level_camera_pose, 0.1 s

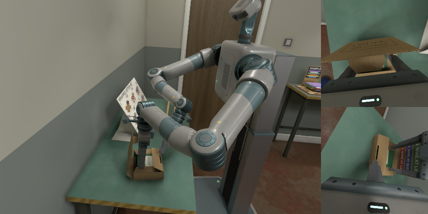R 38 612 808, -40 79 -46, -86 -50 -11, 0. L -62 618 752, -8 100 -2, -12 1 99, 98. Base. Camera 670, 2 42 91, 100 -5 0
R510653452460579454414450489000 L485654438492600498488501599098 B500500500

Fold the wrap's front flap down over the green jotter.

R509655452460579454414450490000 L485652438493600499488500599098
